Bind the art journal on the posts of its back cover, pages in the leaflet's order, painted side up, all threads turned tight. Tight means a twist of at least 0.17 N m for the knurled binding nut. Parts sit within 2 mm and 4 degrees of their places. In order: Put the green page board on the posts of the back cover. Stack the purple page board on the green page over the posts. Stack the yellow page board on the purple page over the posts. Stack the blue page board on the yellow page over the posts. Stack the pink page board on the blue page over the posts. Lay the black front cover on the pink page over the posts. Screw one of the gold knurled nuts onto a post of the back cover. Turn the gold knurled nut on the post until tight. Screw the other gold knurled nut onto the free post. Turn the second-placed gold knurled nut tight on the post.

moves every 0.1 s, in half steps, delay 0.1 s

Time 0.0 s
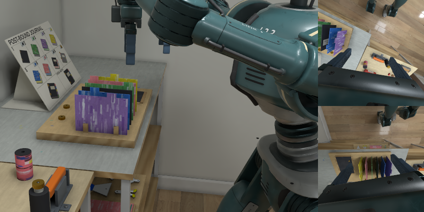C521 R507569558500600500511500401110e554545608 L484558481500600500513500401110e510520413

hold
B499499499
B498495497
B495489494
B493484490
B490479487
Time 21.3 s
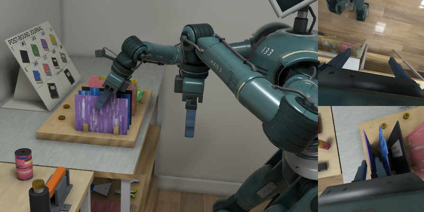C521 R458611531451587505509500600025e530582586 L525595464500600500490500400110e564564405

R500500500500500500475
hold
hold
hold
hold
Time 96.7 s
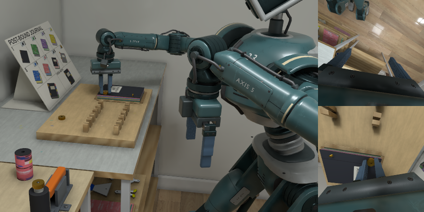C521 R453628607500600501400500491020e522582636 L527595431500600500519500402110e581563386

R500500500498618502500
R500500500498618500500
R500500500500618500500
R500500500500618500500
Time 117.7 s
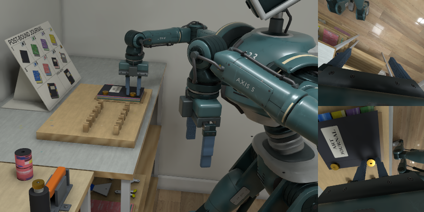C521 R480628605499600501600501508029e542574648 L527595431500600500519500402110e581563386

R500500500500382500500
R500500500500382500500
R500500500502380500500
R500500500502380500500
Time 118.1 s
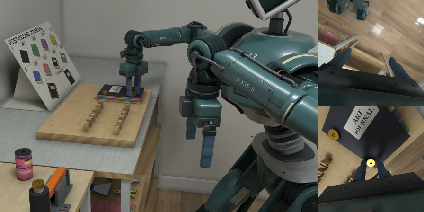C521 R480628605499600500560500580029e542574648 L527595431500600500519500402110e581563386

R500500500502382500500
R500500500500382500500
R500500500500382500500
R500500500500382500500
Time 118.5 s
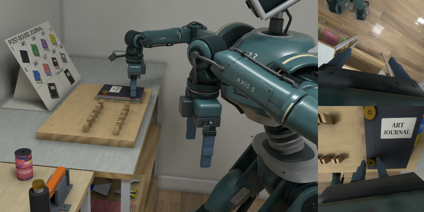C521 R480628605499600501479499598029e542574648 L527595431500600500519500402110e581563386

R500500500502382500500
R500500500502382500500
R500500500502380500500
R500500500500380500500e500494502
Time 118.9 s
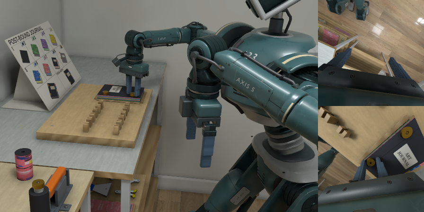C521 R480628605499600501408499539029e542574648 L527595431500600500519500402110e581563386

R500500500500382500500
R500500500502384500500
R500500500502382500500
R500500500502382498500
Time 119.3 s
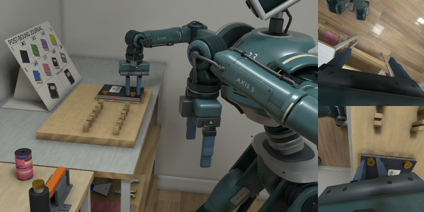C521 R480628605499600501410499457029e542574648 L527595431500600500519500402110e581563386

R500500500502380498500
R500502500500390500471
R500500500500428500500
R500500500
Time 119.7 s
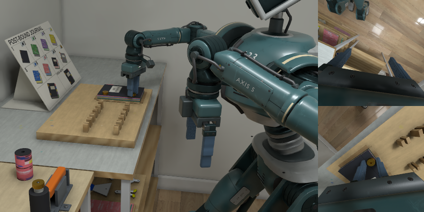C521 R480628605499600500468500405023e542574648 L527595431500600500519500402110e581563386

hold
R500500500500508500500
R500500500500548500500
R500500500500590500500
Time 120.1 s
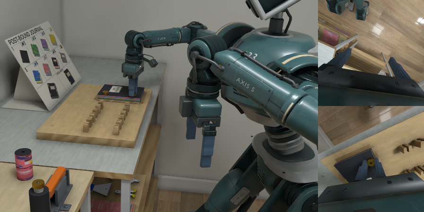C521 R480628605499600500468500405022e542574648 L527595431500600500519500402110e581563386

R500500500500612500500
R500500500498616500500
R500500500498618500500
R500500500498618500500
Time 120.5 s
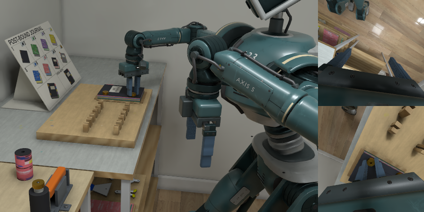C521 R480628605499600500410500456022e542574648 L527595431500600500519500402110e581563386

R500500500498618502500e500492502
R498500500500620502500
R498500500500620502500
R498500500498620502500
